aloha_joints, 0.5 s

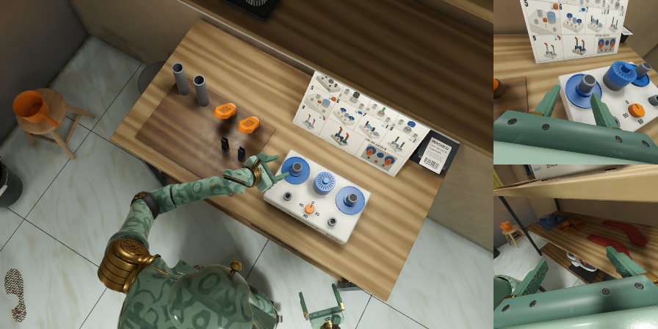R joints -25 21 4 84 132 -53 72, 287 -258 702, 68 63 -37, 70 -71 5, 110. L joints 34 25 -46 105 36 -63 -139, 559 67 925, 71 -41 -57, -50 -87 0, 58. Torso joints 355. Base. Camera 144 -47 2266, 26 15 -95, 51 -86 0
[0.601, 0.443, -0.795, 1.838, 0.621, -1.103, -2.421, 0.53, -0.441, 0.358, 0.062, 1.460, 2.301, -0.924, 1.249, 1.00, 0.355, 0.000, 0.000, 0.000]

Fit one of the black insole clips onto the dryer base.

[0.323, 0.531, -0.605, 2.120, 0.408, -1.365, -2.091, 0.45, -0.441, 0.358, 0.061, 1.460, 2.299, -0.922, 1.249, 1.00, 0.355, 0.000, 0.000, 0.000]
